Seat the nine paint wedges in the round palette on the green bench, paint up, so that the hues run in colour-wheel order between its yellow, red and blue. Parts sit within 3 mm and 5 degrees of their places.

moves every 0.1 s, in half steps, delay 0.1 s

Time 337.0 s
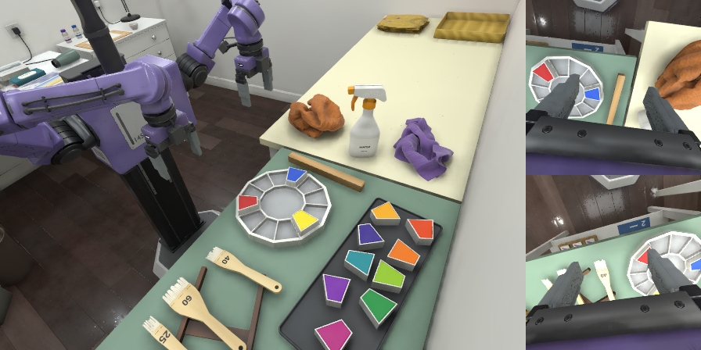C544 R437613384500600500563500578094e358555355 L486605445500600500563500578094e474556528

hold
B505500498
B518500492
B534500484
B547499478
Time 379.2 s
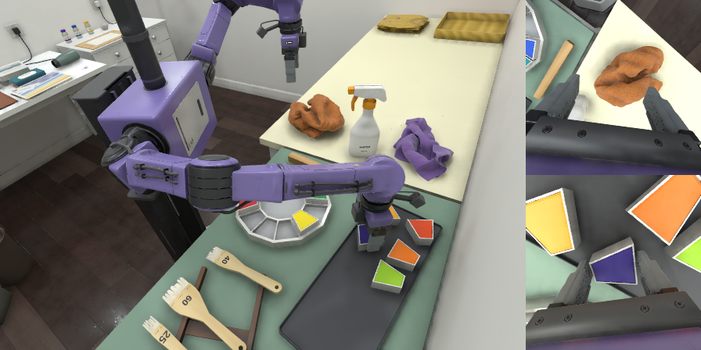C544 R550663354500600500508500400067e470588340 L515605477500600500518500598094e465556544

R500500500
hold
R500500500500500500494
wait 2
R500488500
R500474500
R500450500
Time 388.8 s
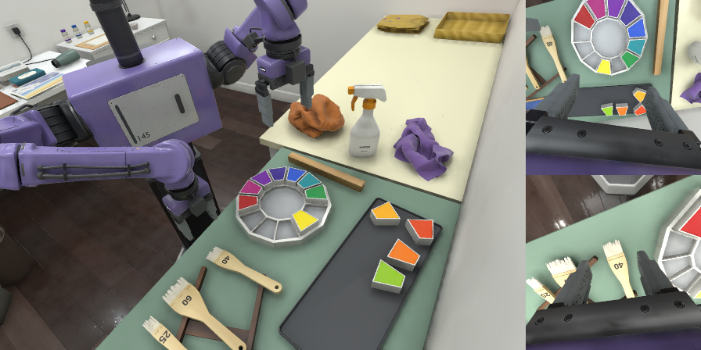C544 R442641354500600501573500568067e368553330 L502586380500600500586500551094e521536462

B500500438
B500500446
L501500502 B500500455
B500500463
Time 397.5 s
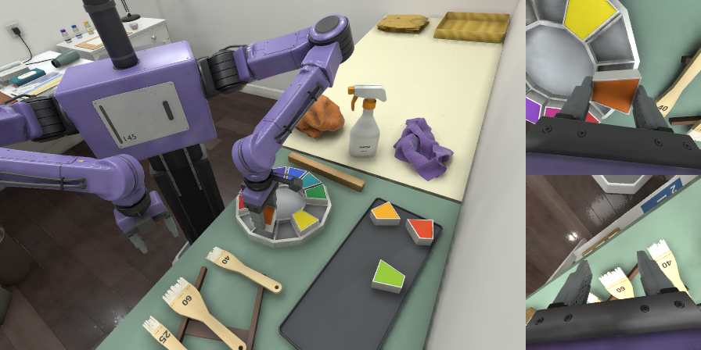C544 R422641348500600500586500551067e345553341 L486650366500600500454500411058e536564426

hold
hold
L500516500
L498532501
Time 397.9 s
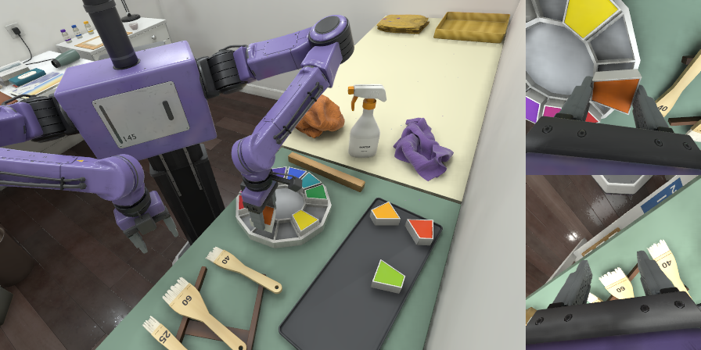C544 R422641348500600500586500551067e345553341 L486651366500600500455500411058e536564426

L498544501
L498548501
L500540500
L500532500
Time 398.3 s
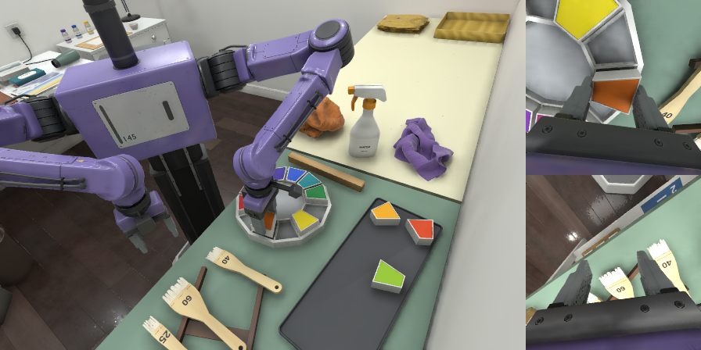C544 R422641348500600500586500551067e344553341 L485658367500600500455500411058e535567423

L500520500
L500512500500500500510
L500506500500500500509
hold
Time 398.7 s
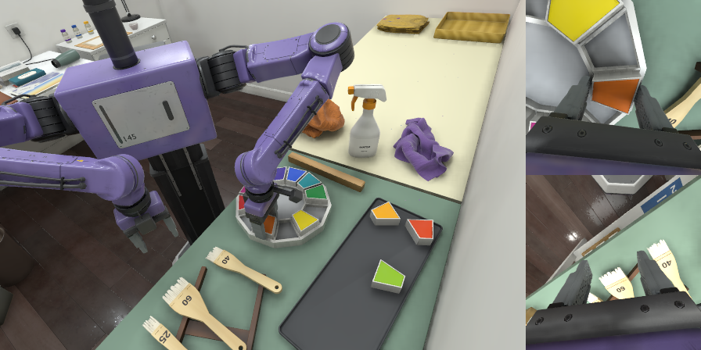C544 R422641348500600500586500551067e345553341 L485661367500600500455500411067e535568422

hold
hold
hold
L498488501
L500474500
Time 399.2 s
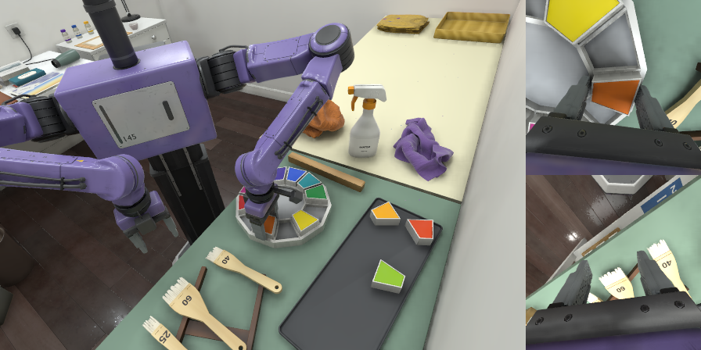C544 R422641348500600500586500551067e345553341 L486661366500600500455500411067e535568422

L502452499500498500500
L507438496500494500500
L521436488500480500500
L540442474500464500500
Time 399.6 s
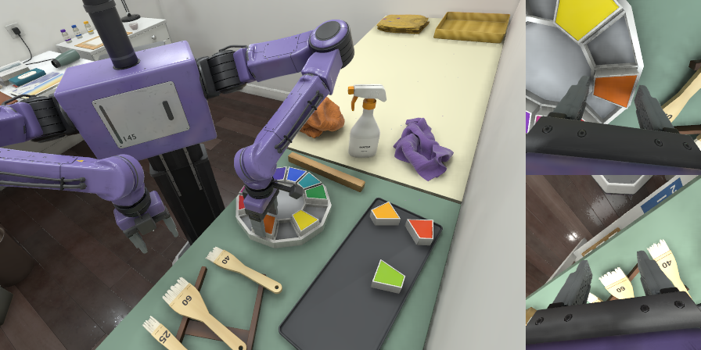C544 R422641348500600500586500551067e344553341 L486655366500600500455500410067e536566424

L573460455500446500500
L603478438500434500500
L625490424500426500500
L637496417500422500500
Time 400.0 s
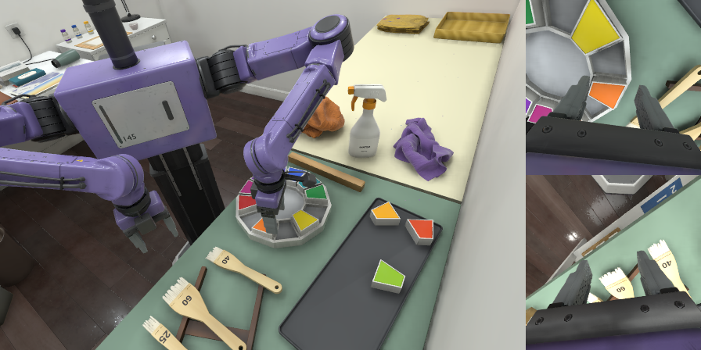C544 R422641348500600500586500551067e344553341 L495648361500600500477500403067e536565428

L644498413500420500500
L646500412499420498500
L646504412499420498500
L646510412499420498500
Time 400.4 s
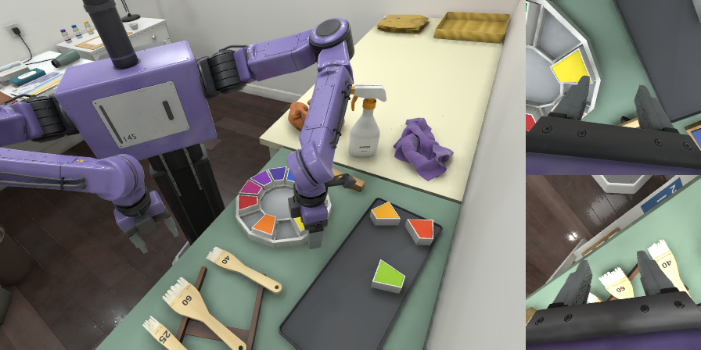C544 R422641348500600500586500551067e344553341 L516648348499600500519500402067e536566425

L646520412499420498500
L644526413499420498500
L630532421499422498500
L611534433499428498500
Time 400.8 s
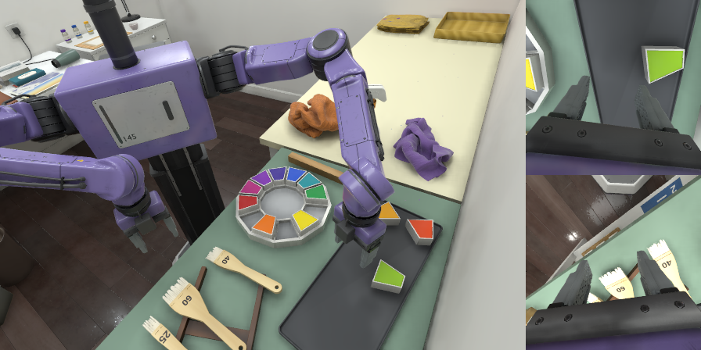C544 R422641348500600500586500551067e345553341 L541650333499600501562501421067e531571411

L578530452499442498500
L549524469499460498500
L525514483
L511508491499490498500
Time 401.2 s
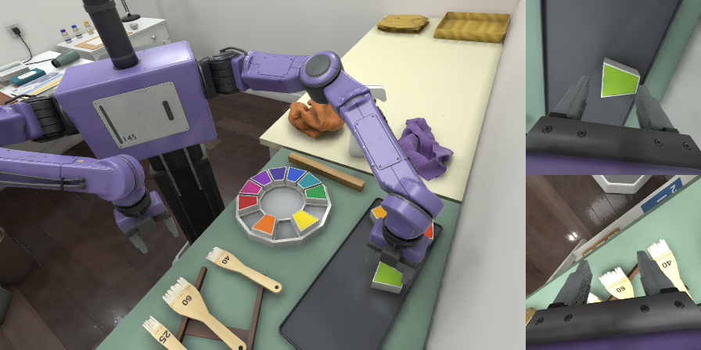C544 R422641348500600500586500551067e345553341 L553654326499600501581501442067e527576403

L502504496499496498500
L502502499
hold
hold
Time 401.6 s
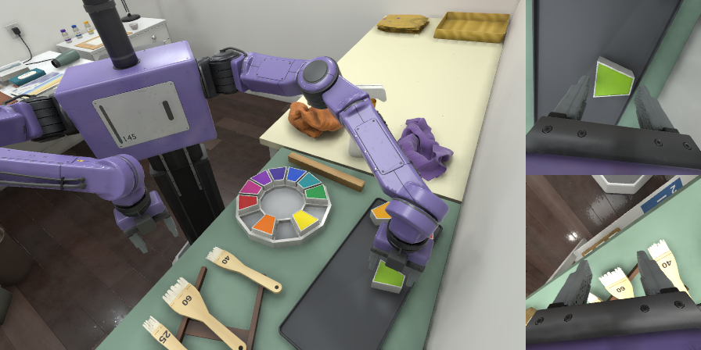C544 R422641348500600500586500551067e345553341 L554655325500600500584500446067e526578401

L500512500
L500524500
L500536500
L501538502
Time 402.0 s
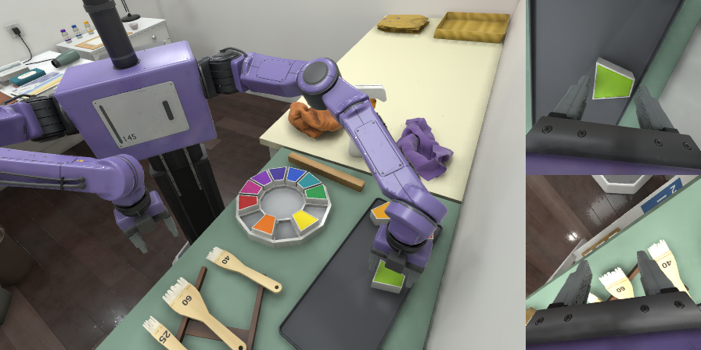C544 R422641348500600500586500551067e345553341 L554658325500600500584500446067e526579401

L500532500
L500524500
hold
hold
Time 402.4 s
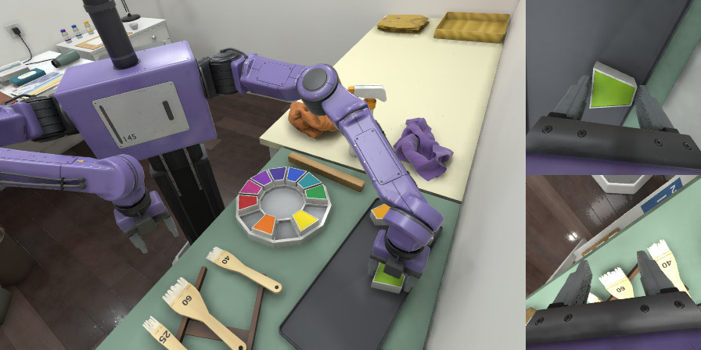C544 R422641348500600500586500551067e344553341 L554662325500600500584500446067e526581400

hold
L500500500500500500486
hold
hold
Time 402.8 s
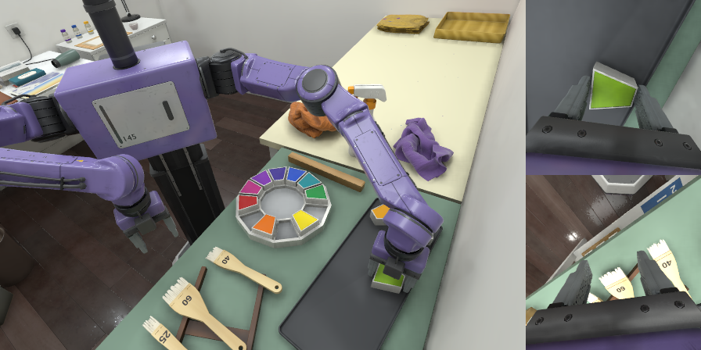C544 R422641348500600500586500551067e344553341 L554663325500600500584500446058e525582400

hold
hold
L500500500500500500494
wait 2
L500488500
L500474500
L500450500
L498432504500504500500
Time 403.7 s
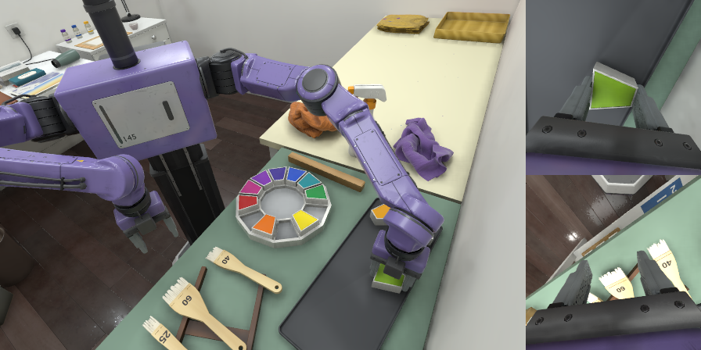C544 R422641348500600500586500551067e345553341 L554661325500600500584500446058e526580400

L495420507500518500500
L490422515500534500500
L483438526500554500500
L474458538500570500500
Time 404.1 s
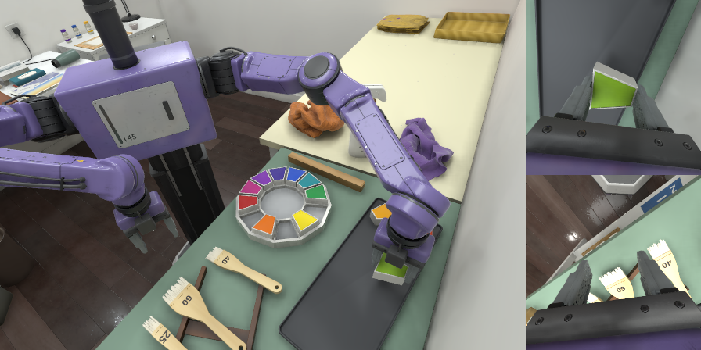C544 R422641348500600500586500551067e345553341 L554651326500600500580500440058e527575403

L467476547500582500500
L464488553500588500500
L461494556501590502500
L461496556501590502500
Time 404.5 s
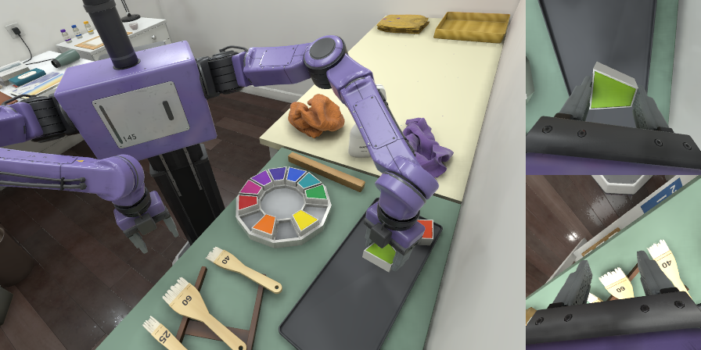C544 R422641348500600500586500551067e344553341 L550646332500600500551500414058e531570412

L459498557501590502500
L460498558500588500500
L460498558500588500500
L460498558500590500500
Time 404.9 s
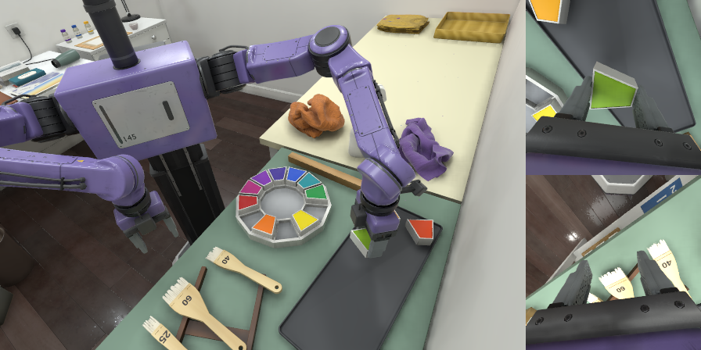C544 R422641348500600500586500551067e344553341 L544646341500600500505500400058e535568421

L462498557500590500500
L461498556500590500500
L459500557500590500500
L459498557502590499500
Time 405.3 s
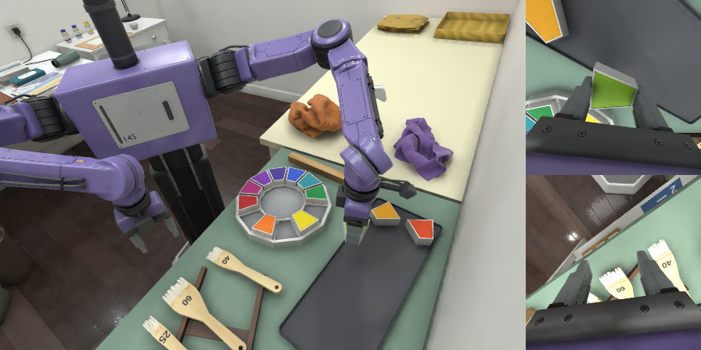C544 R422641348500600500586500551067e344553341 L538646350500600499459500409058e538568431

L460498558502590499500
L462498557503590501500
L462498557501590502500
L462500557501588502500
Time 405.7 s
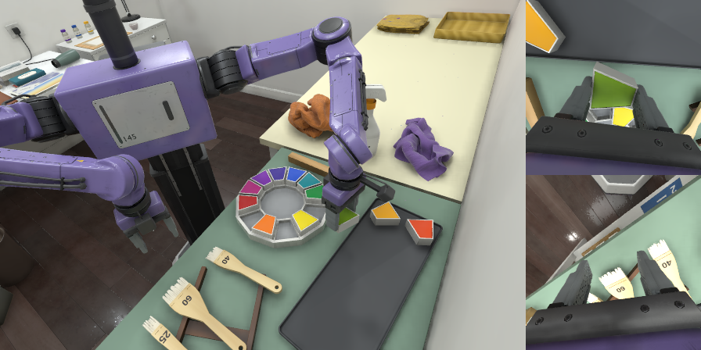C544 R422641348500600500586500551067e344553341 L532646358501600500422500438058e539569439

L459502557500588500500
L459506557500590500500
L459510557500590500500
L461512556500590500500
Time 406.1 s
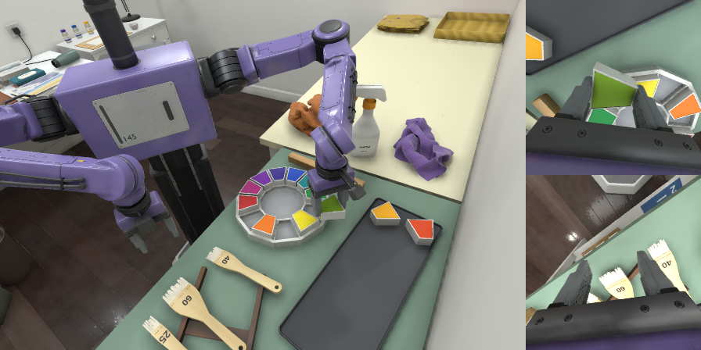C544 R422641348500600500586500551067e344553341 L526646367500600500402500480058e540573448

L465516551500588500500
L470516543502582499500
L479514531502564499500
L486512520503544501500
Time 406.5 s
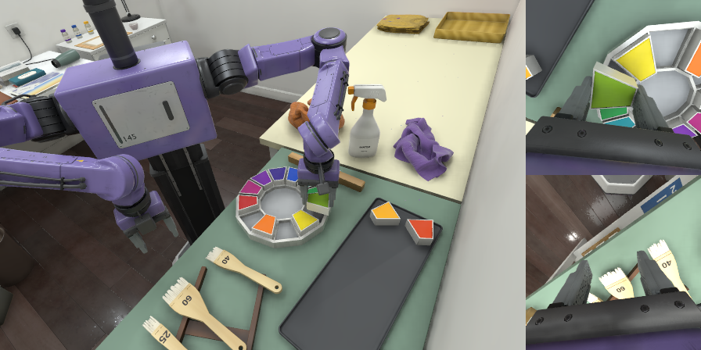C544 R422641348500600500586500551067e344553341 L521649375500600499404500527058e539581456

L492506510501526502500
hold
hold
hold
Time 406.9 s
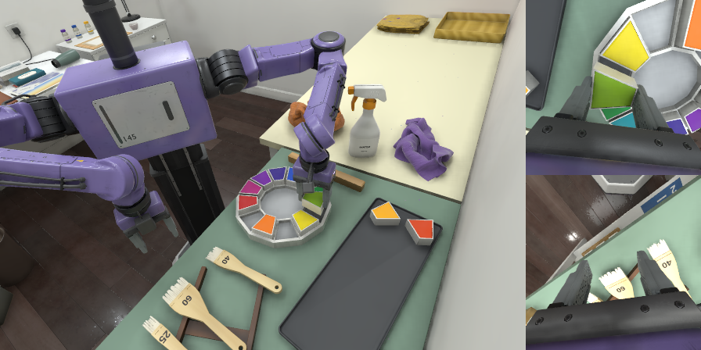C544 R422641348500600500586500551067e344553341 L519650377500600500411500545058e539583458

hold
hold
L500516500
L500532500499498498500
L500546500
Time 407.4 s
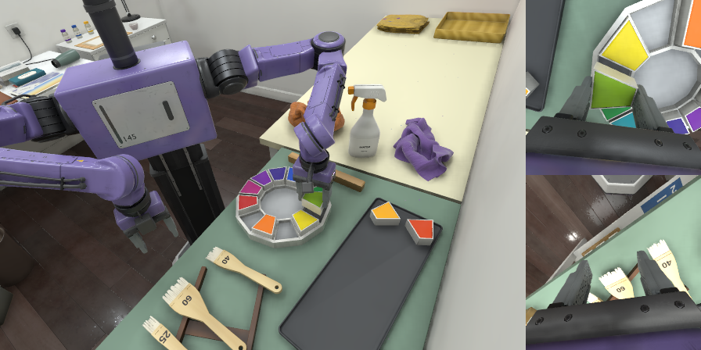C544 R422641348500600500586500551067e345553341 L519651377500600500411500546058e539583458

L500548500
L500540500
L500530500
L500520500
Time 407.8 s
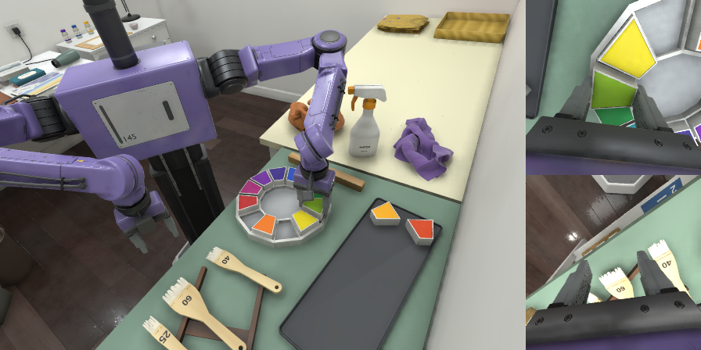C544 R422641348500600500586500551067e345553341 L519659377500600500411500545058e539581456

L500512500500500500510
L498506501500500500509
hold
hold
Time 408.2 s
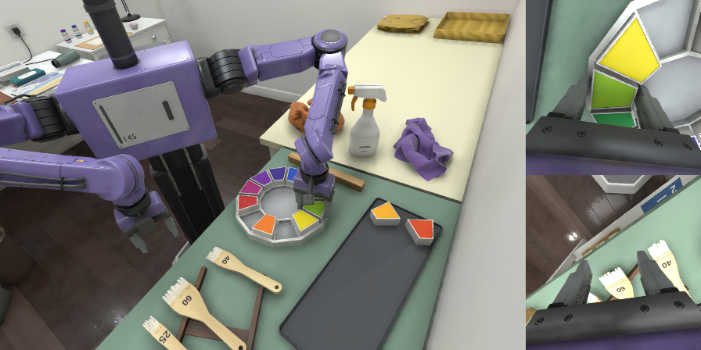C544 R422641348500600500586500551067e345553341 L519660377500600500411500545067e540581455

L500500500
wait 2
L500488500
L500474500
L500454500
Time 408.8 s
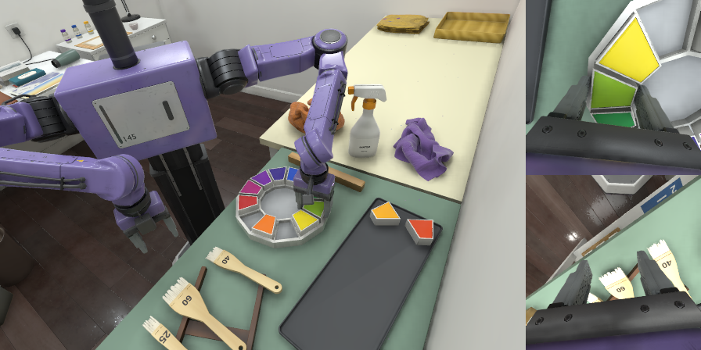C544 R422641348500600500586500551067e345553341 L519660377500600500411500545067e540581455

L504442500500496500500
L520440498500488500500
L543450494500478500500
L575466489500466500500
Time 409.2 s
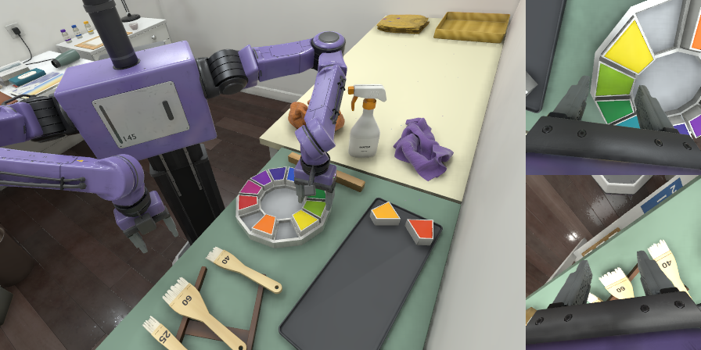C544 R422641348500600500586500551067e344553341 L521651377500600500409501541067e539584458

L601484482500458500500
L622498479500454500500
L635506477500452500500
L642516477500452500500
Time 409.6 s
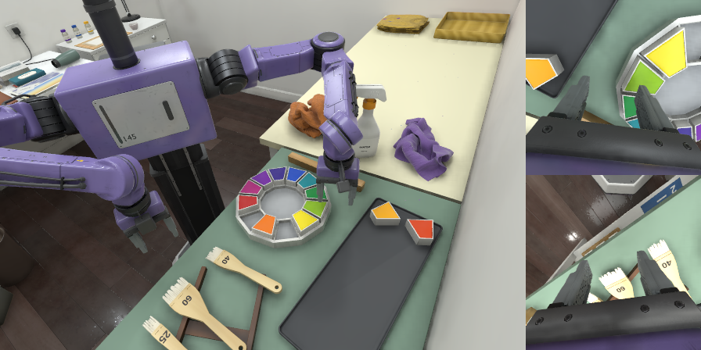C544 R422641348500600500586500551067e344553341 L538649374500600500402500519067e539582457

L640522478500452500500
L630526480500452500500
L612528481499456498500
L580524486499466498500
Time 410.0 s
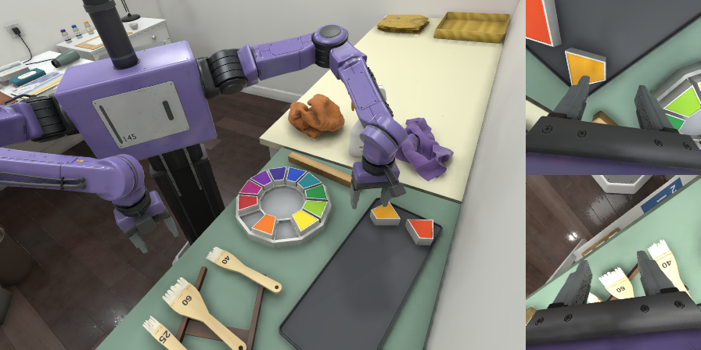C544 R422641348500600500586500551067e344553341 L556652372499600500400499497067e540577452

L551520489499476498500
L526512494
hold
hold
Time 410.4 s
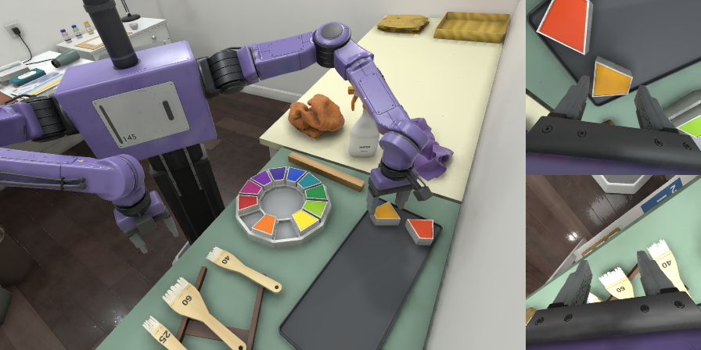C544 R422641348500600500586500551067e344553341 L565655370499600500401499484067e540574446

hold
hold
L500512500
L498524501
L498536501502500499500
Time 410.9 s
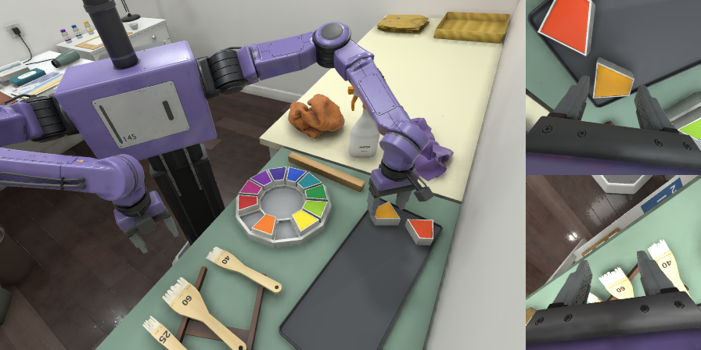C544 R422641348500600500586500551067e345553341 L565656370500600500401500484067e540574446

L498538501
L500532500
L500524500
hold
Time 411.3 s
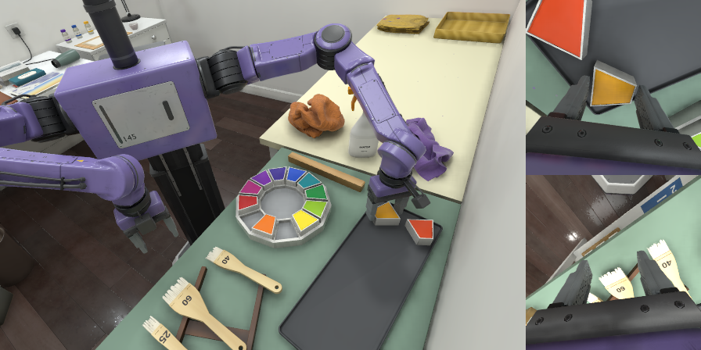C544 R422641348500600500586500551067e345553341 L565662370500600500401500484067e540575443

hold
hold
L500500500500500500486
hold
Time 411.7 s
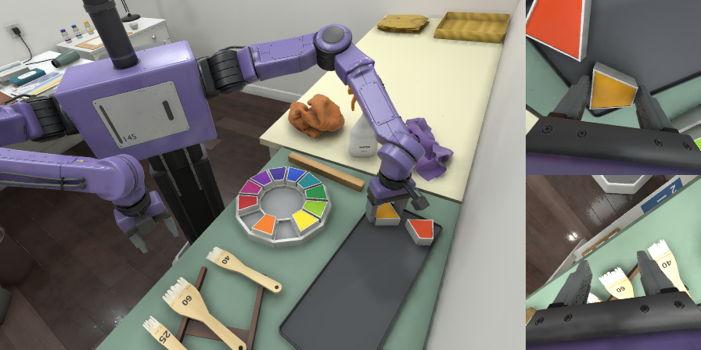C544 R422641348500600500586500551067e345553341 L565663370500600500401500484058e540575443

hold
hold
L500500500500500500494
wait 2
L500488500
L500474500
L500450500
L496432500500504500500
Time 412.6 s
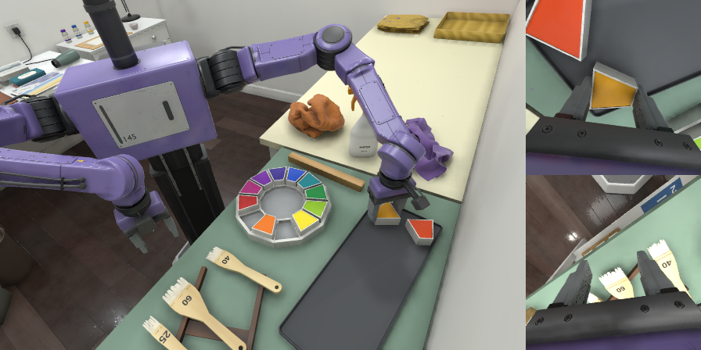C544 R422641348500600500586500551067e345553341 L565662370500600500401500484058e540575443

L484422500500516500500
L468424498500530500500
L441438495500550500500
L417458493500564500500
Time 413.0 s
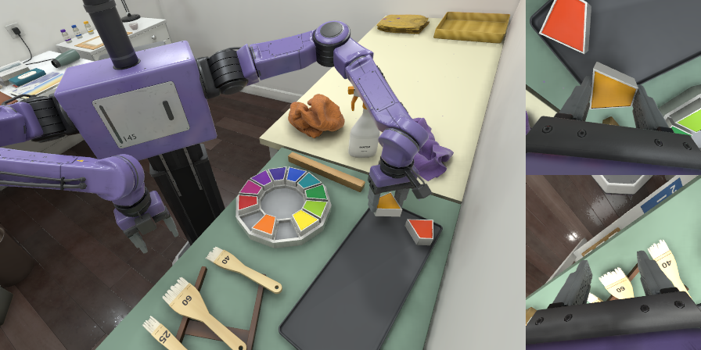C544 R422641348500600500586500551067e345553341 L563651370500600500401500490058e540574447

L397476491500576500500
L386488491500580500500
L378494490500580500500
L374496490501580502500
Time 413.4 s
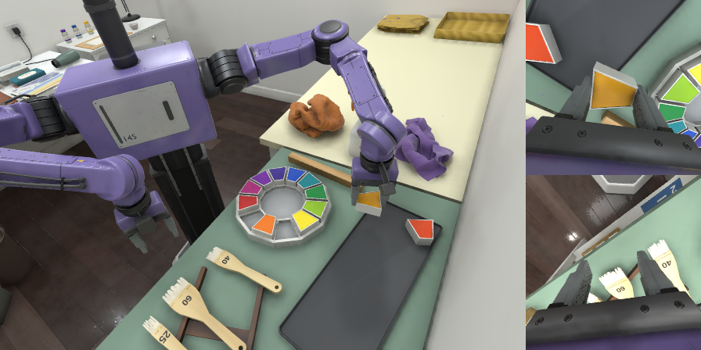C544 R422641348500600500586500551067e345553341 L547646368501600500405501531058e539573450

L374498490501582502500
L374498490501582502500
L374502490500582500500
L374504490498582501500e495474459
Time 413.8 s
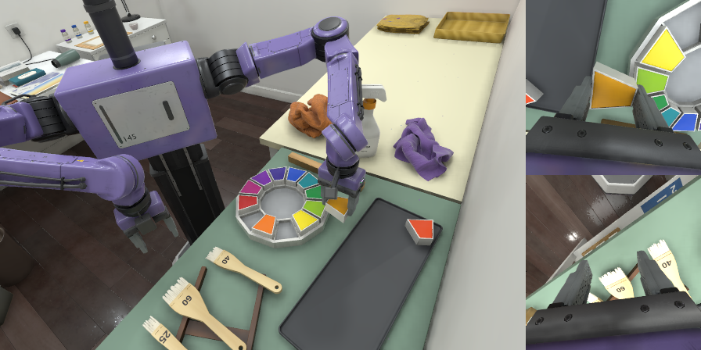C544 R422641348500600500586500551067e345553341 L531646367501600500423500564058e539571448

L374510490499582503500e493472448
L377514491499580503500e489474437
L387518492501578502500
L403518492500574500500
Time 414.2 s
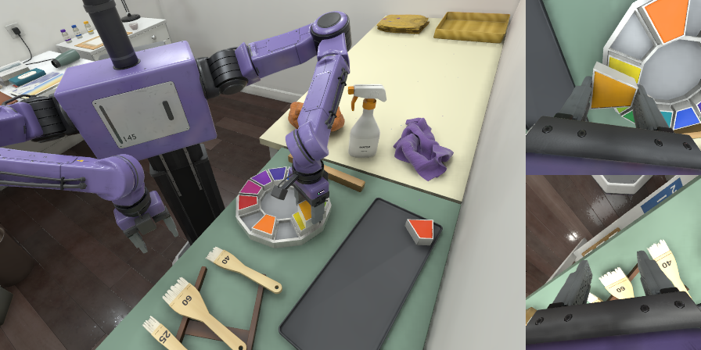C544 R422641348500600500586500551067e345553341 L512647365501600500457500590058e538566440

L430516495501558502500
L454512497499542503500
L476508498
hold
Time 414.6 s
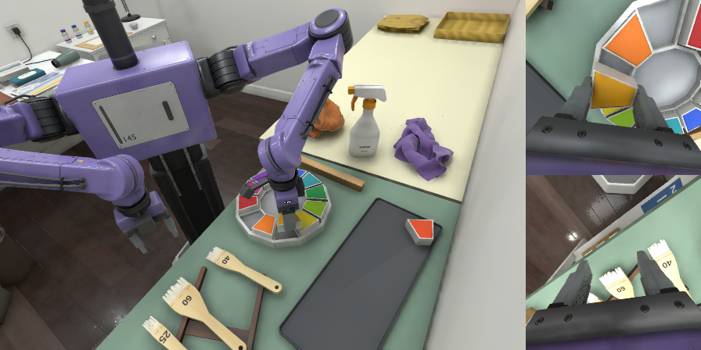C544 R422641348500600500586500551067e345553341 L499650364501600500490500599058e536563432

L496500500500504500500
hold
hold
hold
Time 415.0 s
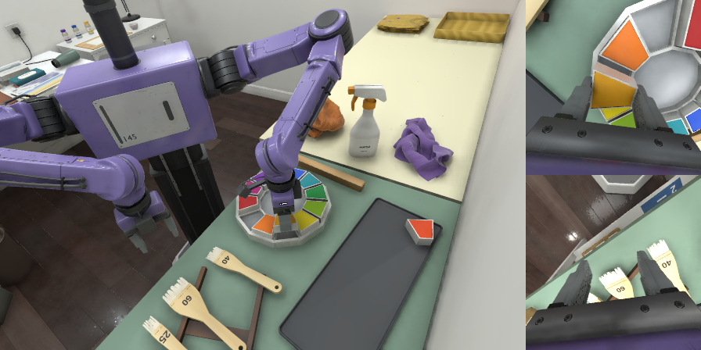C544 R422641348500600500586500551067e344553341 L498651364500600500495500600058e536563431

L500516500
L502532499
L500546500
L500548500
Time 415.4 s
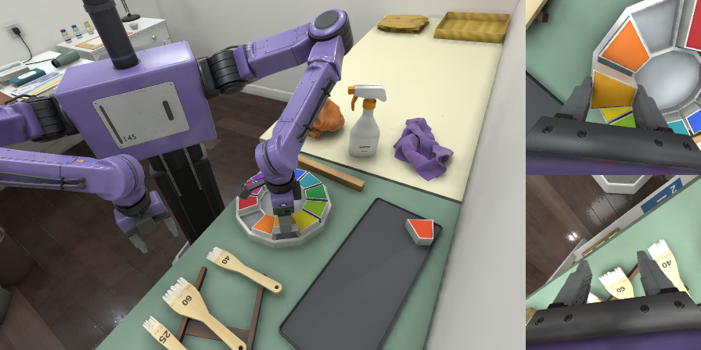C544 R422641348500600500586500551067e344553341 L498652364500600500495500600058e536563430

L500540500
L500530500
L501520502
L500512500500500500510
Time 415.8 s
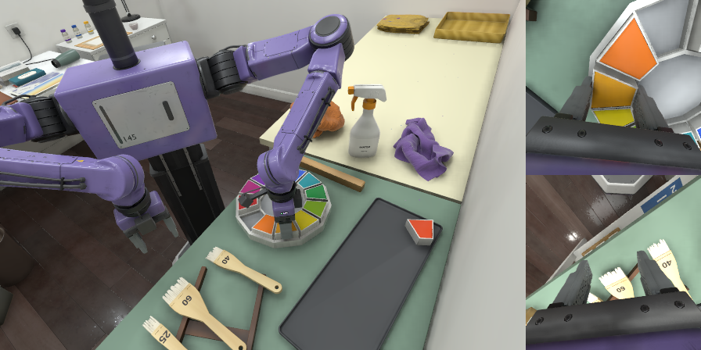C544 R422641348500600500586500551067e344553341 L498659364500600500495500600058e536565427

L500506500500500500509
hold
hold
hold
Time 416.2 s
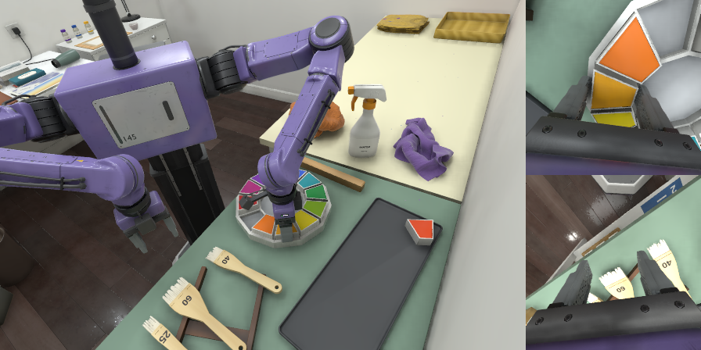C544 R422641348500600500586500551067e344553341 L498661364500600500495500600067e536565427

hold
L500488500
L500474500
L502452499
L506440499
L527436498500502500500
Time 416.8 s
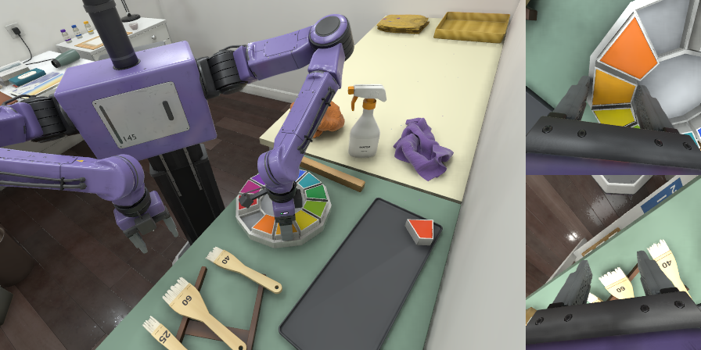C544 R422641348500600500586500551067e344553341 L498656364500600500494500600067e536564429

L553442495500504500500
L593460489500508500500
L628476485500510500500
L657490482500510500500
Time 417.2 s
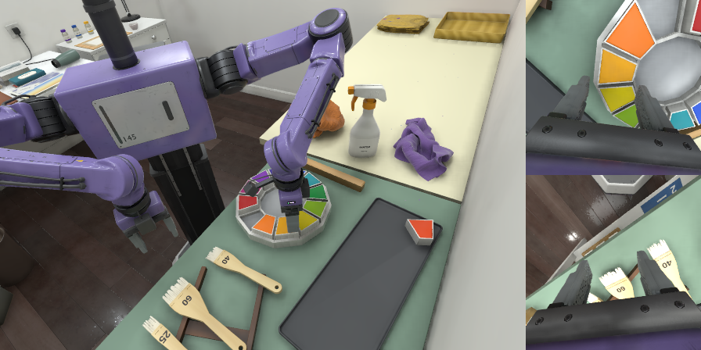C544 R422641348500600500586500551067e344553341 L507648363500600500497500600067e537564436

L672496480500510500500
L679500481500510500500
L683502481501510497500
L684506482501510497500
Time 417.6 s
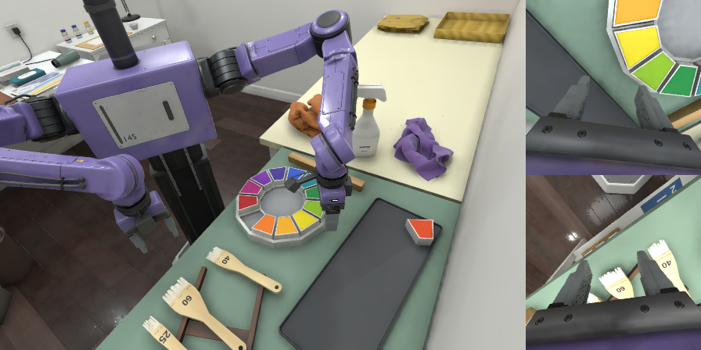C544 R422641348500600500586500551067e344553341 L529647360499600500502500600067e538565439

L686510481501510497500
L685518480499510498500
L681526480499510498500
L663532481499510498500
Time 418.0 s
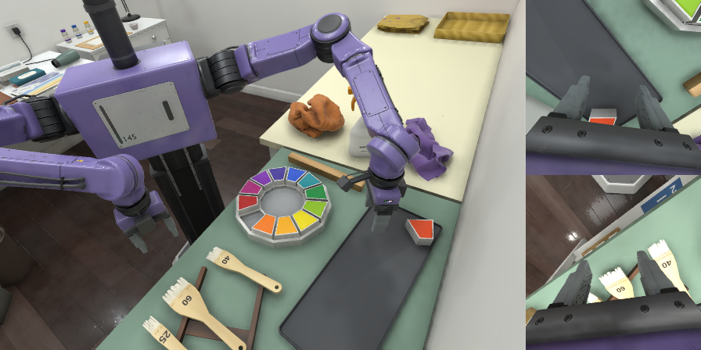C544 R422641348500600500586500551067e344553341 L560649357499600500508500600067e537567431

L640534483498510497500
L601530487498508497500
L564524490498506497500
L534516494
